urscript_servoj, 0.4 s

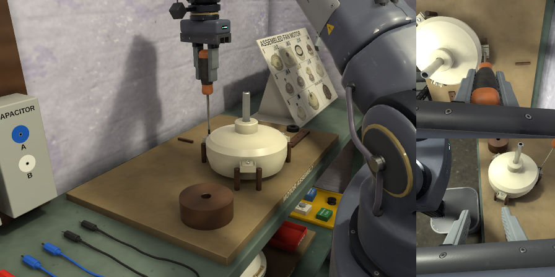R joints 72 9 37 97 15 89 -127, 330 -341 277, 1 70 -71, 100 0 1, 46. L joints -44 64 -18 45 -1 84 116, 538 -119 230, 0 0 -100, 99 -14 0, 29. Torso joints 543. Base. Camera 60 577 405, 53 -77 -37, -83 -56 -3
servoj([1.2524, 0.1613, 0.6374, 1.6982, 0.2550, 1.5595, -2.2190]) # right
rq_move(147) # right
servoj([-0.7619, 1.1122, -0.3134, 0.7844, -0.0095, 1.4635, 2.0191]) # left
rq_move(188) # left
set_torso([0.543])
set_base([0.000, 0.000, 0.0000])

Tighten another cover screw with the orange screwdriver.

servoj([1.2512, 0.1624, 0.6378, 1.6962, 0.2545, 1.5603, -2.2170]) # right
servoj([-0.7044, 1.1146, -0.1633, 0.7687, -0.1391, 1.4683, 1.2303]) # left
rq_move(254) # left
